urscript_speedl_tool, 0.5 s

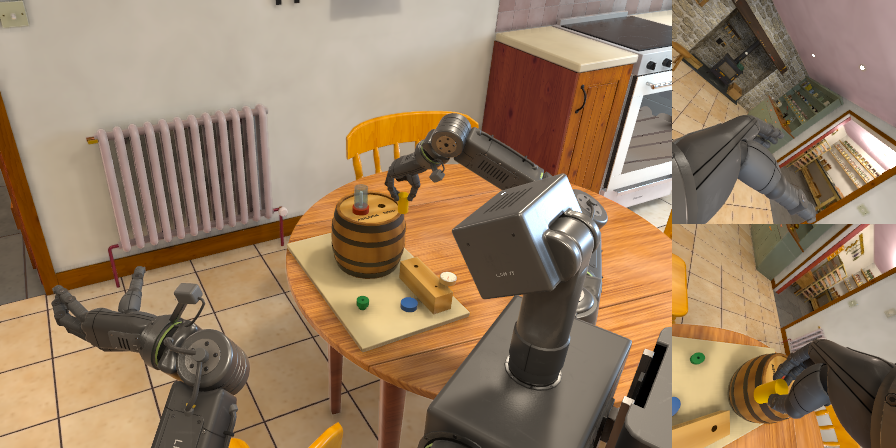R 153 659 1178, 8 97 22, -93 0 37, 16, tips 13 23 104, 20 51 106, 5 53 106, -8 34 48, -18 34 43. L -300 475 614, -43 -11 90, 90 -4 43, 81, tips 13 10 103, 18 -89 104, 3 -89 105, -11 -90 102, -24 -88 86. Base. Camera 949, 0 53 85, 100 0 0

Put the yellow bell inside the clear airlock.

speedl(in_tool([-0.120, 0.182, 0.003, 0.03, 0.01, 0.10]), a=5) # right
rq_move(252) # right
set_thumb([0.000, 0.000, 0.000]) # right
set_index([0.000, 0.000, 0.000]) # right
set_middle([0.000, 0.000, 0.000]) # right
set_ring([0.001, 0.002, -0.002]) # right
set_little([-0.001, 0.002, -0.002]) # right
speedl(in_tool([0.000, 0.000, 0.000, 0.00, 0.00, 0.00]), a=5) # left
rq_move(0) # left
set_thumb([0.000, 0.000, 0.000]) # left
set_index([0.000, 0.000, 0.000]) # left
set_middle([0.000, 0.000, 0.000]) # left
set_ring([0.000, 0.000, 0.000]) # left
set_little([0.000, 0.000, 0.000]) # left
set_base([0.000, 0.000, 0.000])
